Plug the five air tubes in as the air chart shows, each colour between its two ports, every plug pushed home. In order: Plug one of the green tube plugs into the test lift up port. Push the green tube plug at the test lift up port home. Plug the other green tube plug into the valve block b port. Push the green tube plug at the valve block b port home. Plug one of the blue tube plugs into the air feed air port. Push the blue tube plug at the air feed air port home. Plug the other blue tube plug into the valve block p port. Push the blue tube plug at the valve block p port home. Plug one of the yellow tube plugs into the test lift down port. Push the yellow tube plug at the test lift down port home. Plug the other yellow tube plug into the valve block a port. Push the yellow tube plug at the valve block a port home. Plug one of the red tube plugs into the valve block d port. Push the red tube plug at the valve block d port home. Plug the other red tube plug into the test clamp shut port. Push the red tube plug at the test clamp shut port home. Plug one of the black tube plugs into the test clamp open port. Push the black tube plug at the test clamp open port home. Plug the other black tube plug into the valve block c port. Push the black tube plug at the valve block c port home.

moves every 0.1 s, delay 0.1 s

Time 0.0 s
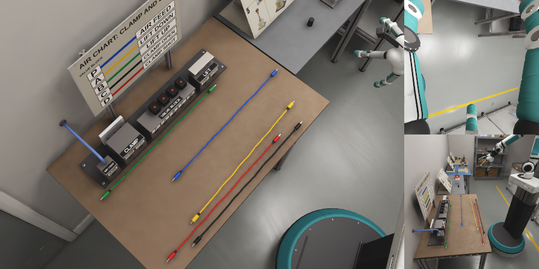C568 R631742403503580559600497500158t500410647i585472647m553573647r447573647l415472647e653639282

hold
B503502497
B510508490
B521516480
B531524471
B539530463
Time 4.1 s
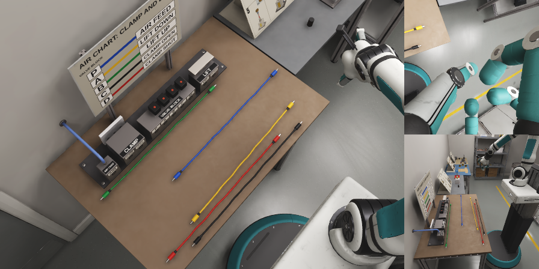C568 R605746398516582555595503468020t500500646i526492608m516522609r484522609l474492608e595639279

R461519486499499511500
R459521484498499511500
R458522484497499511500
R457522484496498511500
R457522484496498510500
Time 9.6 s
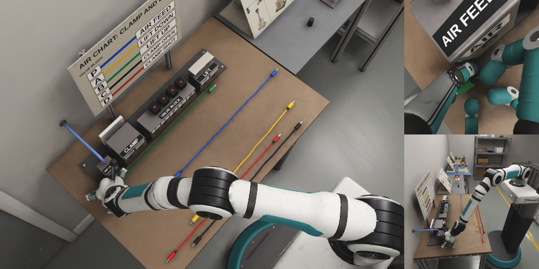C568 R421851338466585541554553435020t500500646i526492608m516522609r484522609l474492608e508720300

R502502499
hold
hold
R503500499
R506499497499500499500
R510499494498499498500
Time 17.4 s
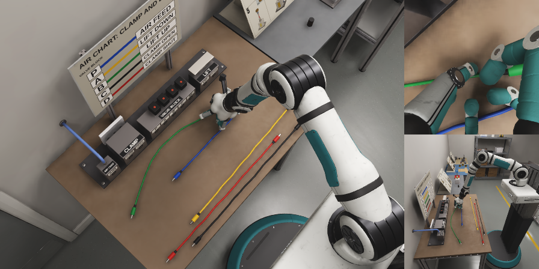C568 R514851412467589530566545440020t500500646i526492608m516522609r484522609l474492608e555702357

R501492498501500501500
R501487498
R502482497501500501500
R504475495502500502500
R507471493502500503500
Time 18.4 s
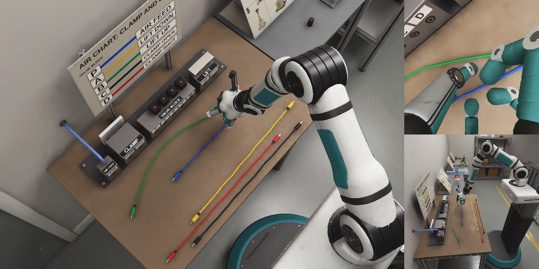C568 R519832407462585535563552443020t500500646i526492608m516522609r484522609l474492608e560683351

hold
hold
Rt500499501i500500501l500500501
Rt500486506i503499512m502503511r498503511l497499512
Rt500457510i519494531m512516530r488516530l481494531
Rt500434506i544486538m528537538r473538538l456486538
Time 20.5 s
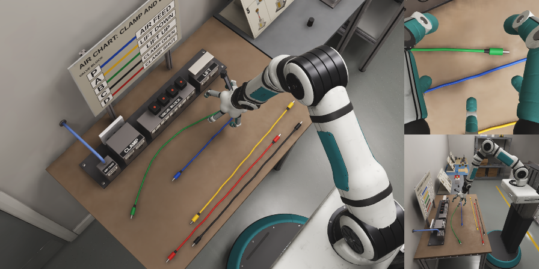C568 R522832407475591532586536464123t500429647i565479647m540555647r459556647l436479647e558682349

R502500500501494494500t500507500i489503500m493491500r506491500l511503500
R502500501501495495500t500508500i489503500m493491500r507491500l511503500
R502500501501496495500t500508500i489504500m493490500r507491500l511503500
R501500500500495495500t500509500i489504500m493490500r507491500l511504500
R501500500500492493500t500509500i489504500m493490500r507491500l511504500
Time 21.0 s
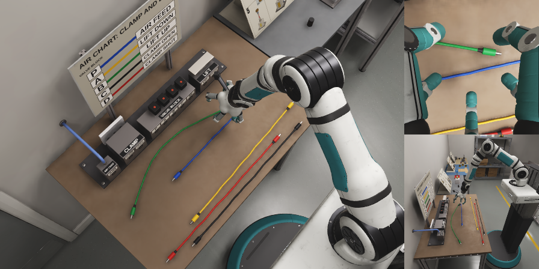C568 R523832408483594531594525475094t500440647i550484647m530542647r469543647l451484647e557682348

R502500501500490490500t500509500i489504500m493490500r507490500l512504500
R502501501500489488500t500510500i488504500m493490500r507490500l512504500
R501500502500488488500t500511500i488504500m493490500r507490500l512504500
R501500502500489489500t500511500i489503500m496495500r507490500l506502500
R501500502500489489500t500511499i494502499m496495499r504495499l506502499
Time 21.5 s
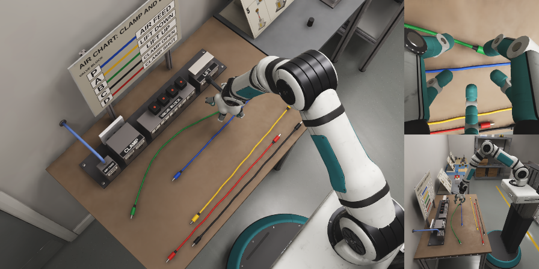C568 R523833408495596529600507494061t500455647i533489647m520527647r478529647l468490647e553684348

R501501501499489488500t500511499i496501499r504495499l504501499
R500500501499489488500t500512500
R500500502499489489500t500502499i494502498m497496498r504495498l505501498
R501500502499489489500t500503498i490503496m494492496r506492496l510503496
R501501501499489489500t500501500i500500501m500500501r500500501l500500501
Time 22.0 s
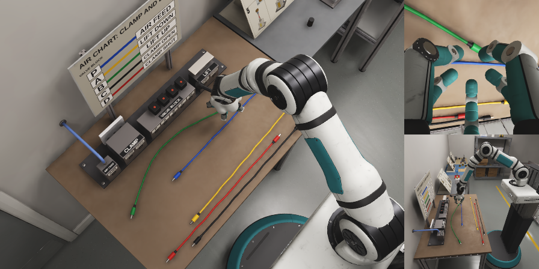C568 R524834410511595528597483517039t500470646i524492646m515521646r485521646l475492646e548688347

R500501501498489488500t500501501i501500501m501501501r499501501l499500501
R500500502498489488500t500504500i499500500m500499500r501499500l501501500
R500500502498489488500t500500501i503499501m502502501r498502501l498499501
R500500501498489488500i502499500m501501500r499502500l499500500
R500501501497490488500t500500501i504499501m502503501r498503501l497499501
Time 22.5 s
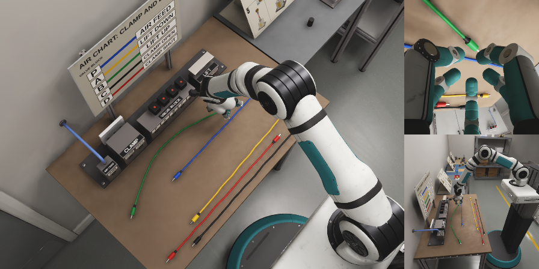C568 R524834411525593529587466536034t500473646i522493645m514519645r486519645l478493645e545693346

R499501502497490489500
R499501501497489488500
R499501501497490488500
R499502501497490488500
R499501502496490488500
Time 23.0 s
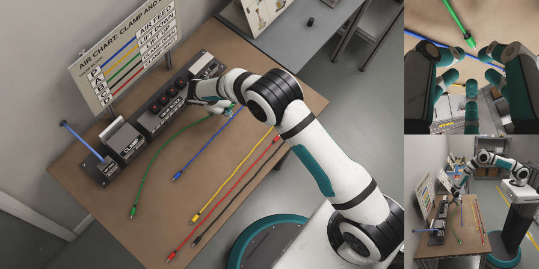C568 R524835412540587529568451554038t500473647i526492646m516522646r485521646l475492646e540700346

R499501501496491487500
R499502501496491487500
R498502501496491488500
R499502501496492488500
R499502501495492487500
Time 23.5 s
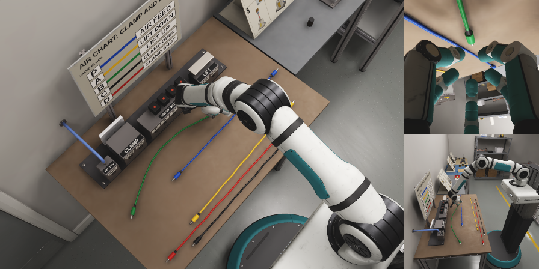C568 R523836413555577532542442569038t500473647i526492646m516522646r485521646l475492646e534711345

R499502501496493489500
R499501500497495491500
R500500500498497494500
R500500500498498496500
R501500500
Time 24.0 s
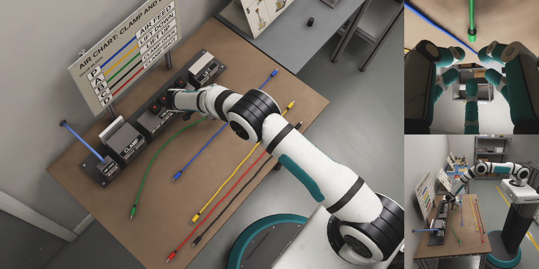C568 R522837413565569533525441577038t500473647i526492646m516522646r485521646l475492646e532719344

hold
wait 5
R502499500
hold
hold
R501501500
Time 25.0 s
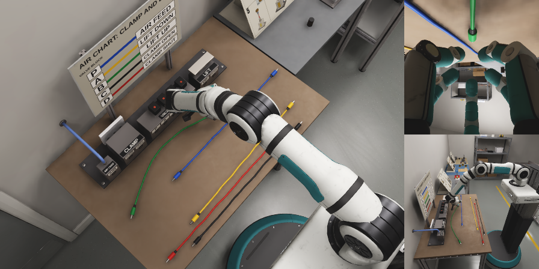C568 R522837413565569532524441577038t500473647i526492646m516522646r485521646l475492646e532720344

R503506501
R505511502
R506516503
R506518503500499499500
R505514502
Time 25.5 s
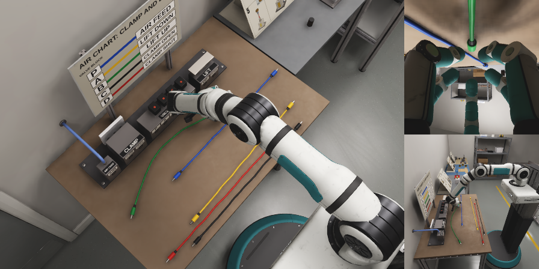C568 R524844414566568533523441577038t500473647i526492646m516522646r485521646l475492646e532726345

R503509501500500500500t500502499i499500500m500499500r500499500l501500500
R502505501i499500500m500500501r500499500l500500501
R503503501t500505498i495501498m497496498r503496498l505502498
R504502501t500501500i499500500m499500500r501500500l501500500
R504502501t500503501i497501501m498497500r502497501l503501500
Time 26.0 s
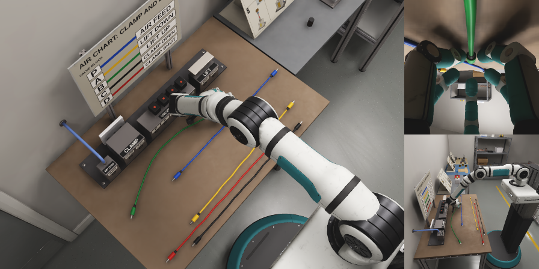C568 R525847415566568532523441577033t500476646i523492645m515520646r486519646l477492646e533730345

R503502500t500502501i498501501m498498501l503501501
R502503500t500505501i496501501m497496501r503496501l505502501
R502503500t500505500i496501500m497496500r503495500
R502502500t500504501i496501501m497496500r504495500l505502500
Rt500504500i496500500m497495499r503496499l505502499
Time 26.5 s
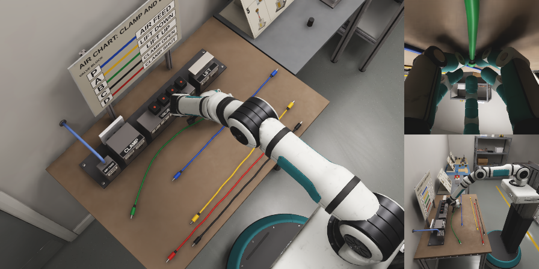C568 R525849415566568533523441577023t500482646i518495646m512517647r488516647l481494647e533731346

Rt500501499i498499499m498497498r503497498l504501498
R501496499t500506496i490501494m494492494r506491494l510503494
R501492499t500513493i482504489m489485490r511485489l518506489
R501485500t500508497i489502495m494492496r506491495l510503495
R502482500t500504498i492500497m498498499r502497498l503502499
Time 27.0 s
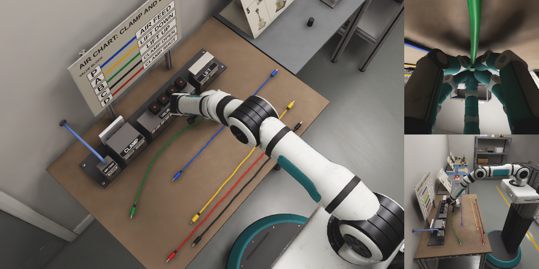C568 R526846415566568533523441577005t500487645i515499644m506508642r495507643l492496643e533728346

R501487500i492499497m498499499
R501495499t500504498
Rr503496498
R501499500
hold
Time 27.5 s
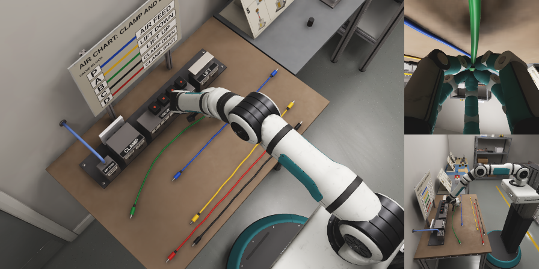C568 R526843415566568533523441577007t500487645i515499645m507509643r494508644l491496644e533725346

R501498500500497500500t500503498i493499497m499499499r502497498l502502499
R500497501500493501500t500503499m499499500r501498499
R500496501500489501500i494498498l501501499
R500496502500486500500t500503499m499500500r501499499
R500496502500484501500m499499500r501498499l501501500
R500496502500483501500
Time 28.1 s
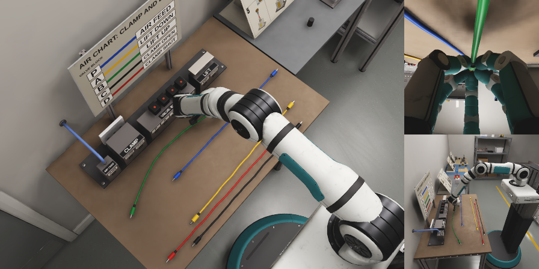C568 R525842416560568542511441580008t500486646i516498646m507509644r494508644l490496644e533719345

R501497502499483501500
R501498502499482501500
R500497502500482501500
R500497502500482500500
R500498502499482500500
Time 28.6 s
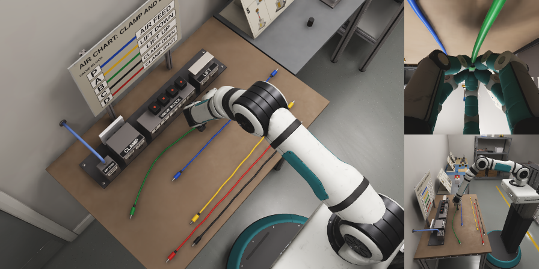C568 R524840418542569559485442580008t500486646i516498646m507509644r493509645l490496645e534709344

R501498502499482501500
R500497502500483501500
R500498502500483500500
R500498502499482500500
R501499502499482500500
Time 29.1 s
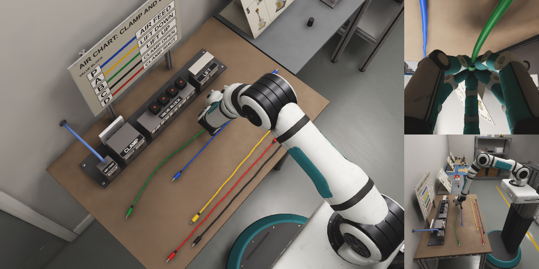C568 R523840420518570569457443570008t500486646i516498646m507509644r493509645l490496645e539702346

R500498503499482501500
R499498503499482501500
R500499503500482500500
R500499502500482500500
R499498502499482501500
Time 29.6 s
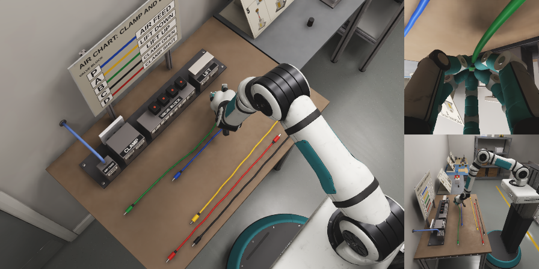C568 R521840421494571570436444552008t500486646i516498646m507509644r493509645l490496645e546698350

R499498503499482500500
R499499503500482500500t500504498i492499497m498498498r503497498l503502498
R499499503500481500500i494499498m499499499r502498499l502502499
R499499502499481500500
R499499503499482500500i493499497m498498499r502497498l503502498
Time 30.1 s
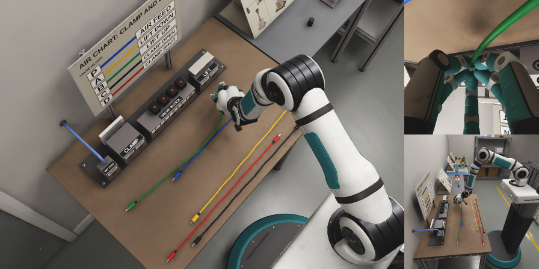C568 R520839423474572564423444531008t500486646i515498646m507509644r494509645l490496644e553697354

R498499503499482500500r503496498
R497499503499482500500i492499496
R497499504500482500500t500504498
R498499504500483500500l503502498
R497499503499485500500m498497498
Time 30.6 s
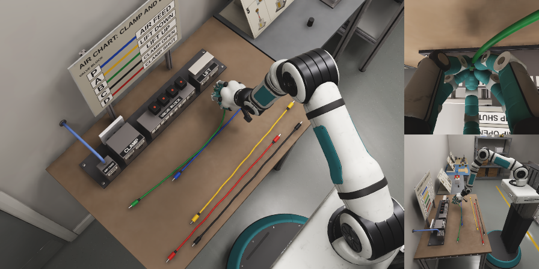C568 R518839424455573551417445504008t500486646i515499646m507509644r494508645l491496644e561698359

R497500503499488500500
R498500502500491500500
R498499501500494501500t500503499i494498498m499499500r501498499l501501500
hold
R500499500500499500500
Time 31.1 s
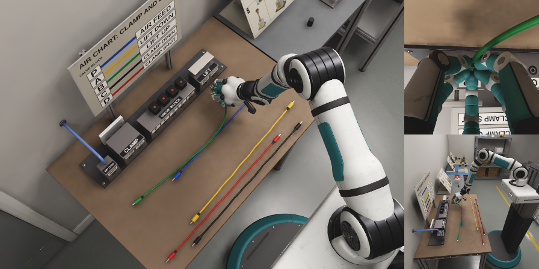C568 R516840426445573540417445488008t500486646i515499646m507509644r494508645l491496644e565701361

hold
hold
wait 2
R500499499
R499498499
hold
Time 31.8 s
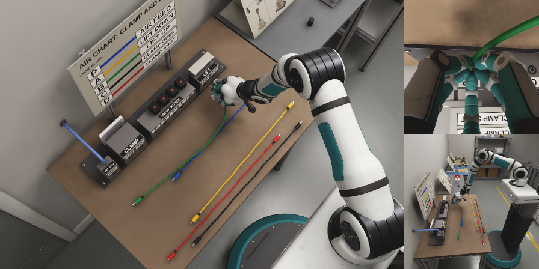C568 R516840426445573540417445487008t500486646i515498646m507509645r494509645l490496645e565701361

hold
hold
R497499501
R494498502
R494498503
R496498502
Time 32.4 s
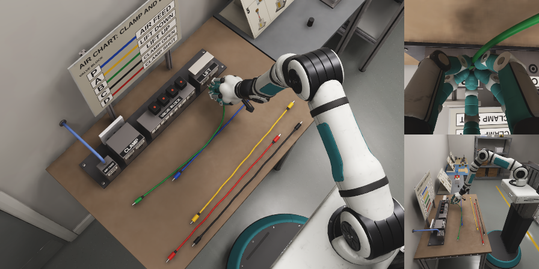C568 R513839427445573540417445487008t500486646i515498646m507509645r494509645l490496645e564701361

R497499502
R498499502
R499499502
R499499502
R498499502
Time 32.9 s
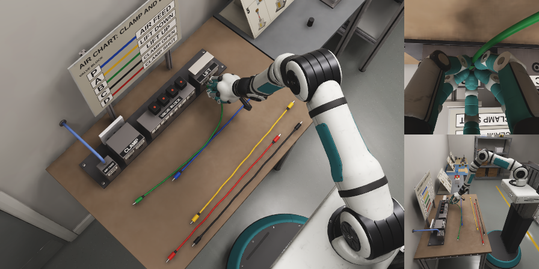C568 R512839429445573540418445487008t500486646i515498646m507509645r494509645l490496645e564702361

R498500502
R498499503t500504498i493499497m498498498r502497498l503502498
R498499503t500505497i491500496m497497497r503496497l504502497
Rt500506497
Rl504502498
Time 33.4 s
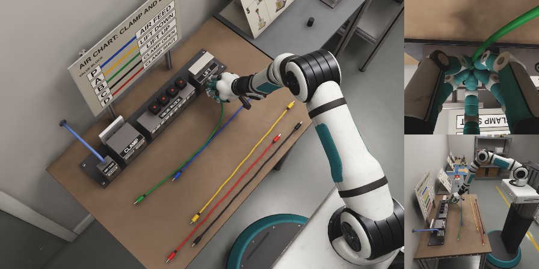C568 R512840430445574540417445488007t500486646i515498646m507509644r494508645l491496644e563703361

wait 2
R497498502
R496498503
R497499503
R497498503t500505498m498498499
R498498502t500502499i495498498m500501500r500500499l500501499
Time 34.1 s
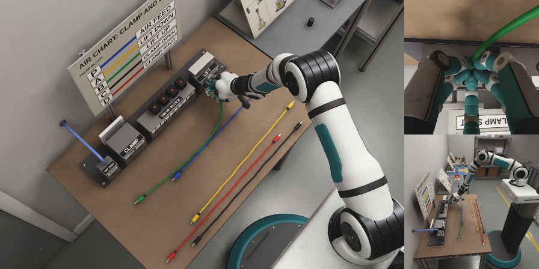C568 R511840430445574540417445488007t500486646i515498646m507509644r494508645l491496645e563703361

R499498500t500496500i502496499m504506501r496506501l493499501
R500498500t500492500i506495500m506509502r493509502l488497502
R501499499t500492500i507495500r494508502
R501502497t500493500i506496501
R501504496t500500501i501498501m500500501r499501500l499500501
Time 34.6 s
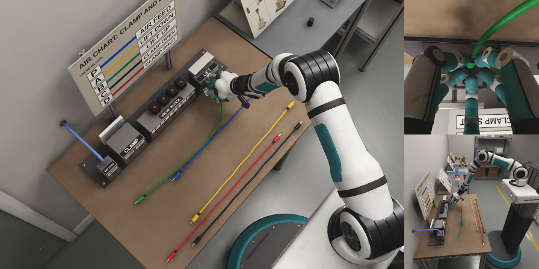C568 R510839431445573540417445487024t500479646i519494646m511516646r489515646l482494646e563703361

R501503497t500502500i498500500
R501501498t500503500m499499500r501499500
R501500499i498501500
R501500499
Rt500502500i499501500m499499500r501499500l502501500
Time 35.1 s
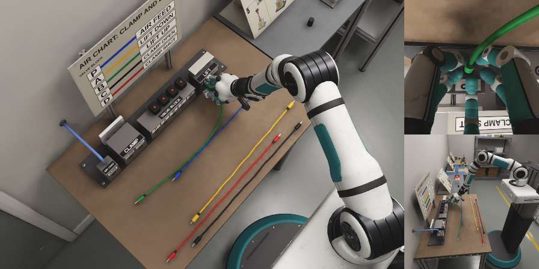C568 R511841430445573540418445487025t500480647i519493646m512516646r488516647l481494647e563704362

Rt500505500i496502500m497496500r503496500l506502500
Ri495502500r503496500
Rt500505500m497496500r503495500l505502499
Rt500501499i498501499m499499499r501498499
Rt500506497i491502495m495493496r505493495l509503495
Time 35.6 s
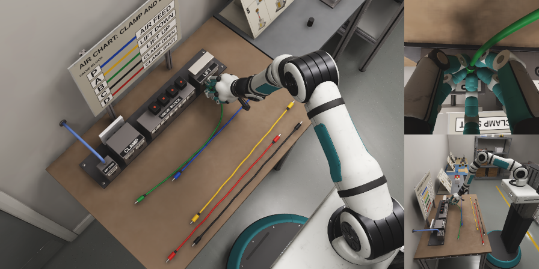C568 R511841429445573540417445487015t500484647i516495647m509512647r491512647l486496647e563704362

Rt500511495i485504492m492489493r509488492l514504492
Rt500512494i483505491m491488492r510487491l516505491
Rt500510495i485504492m494492494r508489492l512504493
R499499500t500511494i484504491m494491493r509488491l514504492
R498499501t500512493i482504489m493490492r510487490l515505490
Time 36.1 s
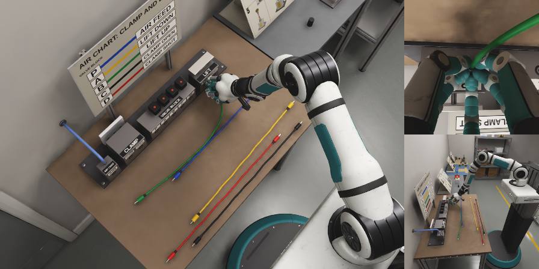C568 R511841430445573540418445487008t500486646i515497646m505508644r493510645l490497645e563704362

R496499502m492490492r510486490l516505490
R494498504m492490492l515505490
R493498505
R492499505
R492499505t500511494i485501492m493493495r507490493l512506492
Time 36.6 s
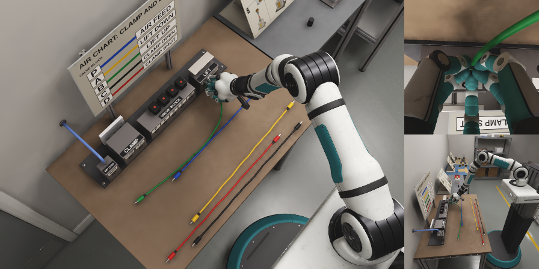C568 R510840430445574540417445488006t500486646i514499646m506506643r494508644l492495645e563704361

R492499505t500507496i491500495m497498498r503496497l506504496
R494500504t500508496i490500495m496497498r504495497l507505496
hold
Rt500508496i490500495m497498498r503496497l506504496
Rt500507497i492500496m497499499r503497498l505504497
hold
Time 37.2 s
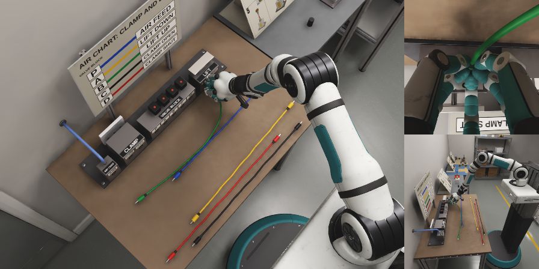C568 R510841431445574540417445488007t500485647i515498646m506505643r494508644l492495645e562705361

Rt500508496i490500495r503496497l506504496
Rt500509495i489501494m496497497r504495496l507505495
Rt500510495i488501494m495496497r505493495l508505495
R497500501t500511495i487502493m494495496r506493495l509506494
R499499499t500511494i486502492m494495495r506492494l510506493
R500499498t500512493i485502491m493494494r507491493l512506492
R501499497t500512493i484502491m493493494r507490492l512506492
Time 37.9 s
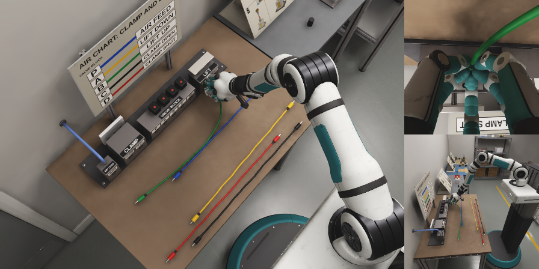C568 R510841431445574540417445488006t500485647i514499646m506506643r494508644l492495645e562705362

Rt500509495i488501494m496496497r505493495l508505495
Rt500503498i496498498m501502501r500500499l499502499
R501499497t500496500i503496501m505509504r496507502l491499502
Rt500495500i504495501m506509503r495507502l490498502
Ri504494501
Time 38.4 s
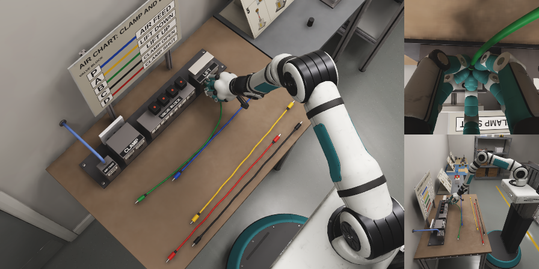C568 R510841431445573540417445487013t500483647i515498646m508510645r492511645l487495645e562704362

Rr498503501l496499501
Ri501499500l499500500
Rt500499500i502500500m501502500r499502500l498500500
R501498498t500497500i504500500m502503500r498504500l496499500
R503496497t500499500i502500500m501502500r499502500l498499500
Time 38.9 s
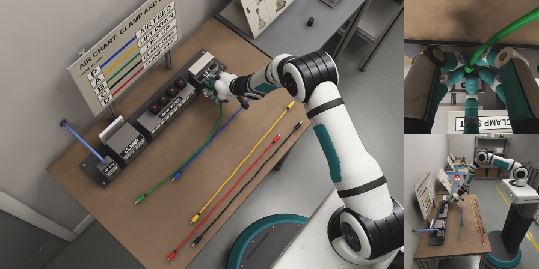C568 R510841430445573540417445487024t500480647i519493647m512516646r489516646l481494647e563704361

R504494496t500496500i504499500m503504500r497504500l496499500
R506491495t500495500i505498500m503505500r496504500l495498500
R508484493t500495500r497504500
R509475491
R511464489
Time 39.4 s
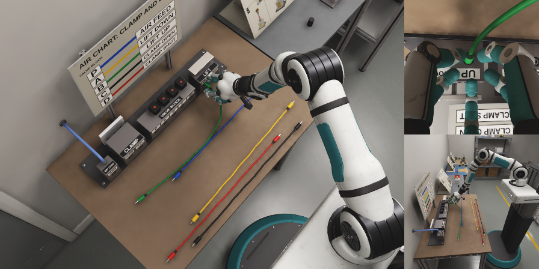C568 R513833427445573540418445487037t500474647i525492647m515522646r485521646l475492647e565696359

R512458488
R508472492
R503490497
hold
hold
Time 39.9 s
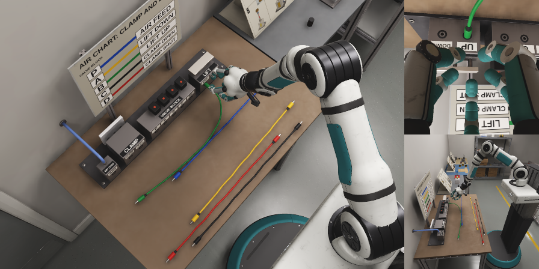C568 R516822424445573540417445487038t500473647i526491647m516522646r484522646l475492647e568685355

hold
hold
R501499498
hold
R501499499
hold
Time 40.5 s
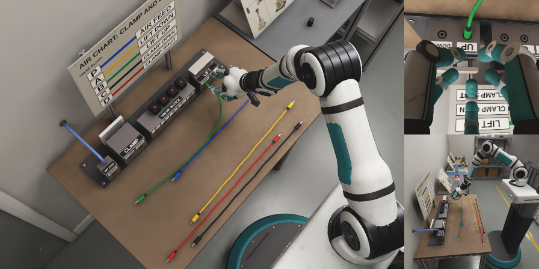C568 R517822424445573540417445487038t500473647i526491647m516522646r484522646l475492647e568685355

hold
R498499491500497500500
R494499481500493500500
R490499473500489499500
R486500467500487499500
R481500462500484500500
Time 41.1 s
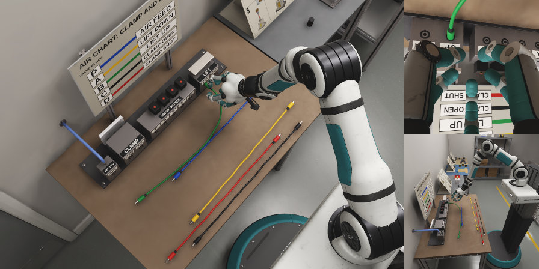C568 R513822415441574533419446477038t500473647i526491647m516522646r484522646l474491647e567684354

R478500459500483500500
R475501458500482500500
R474502457499482501500
R474502458499482501500
R473502459500482501500
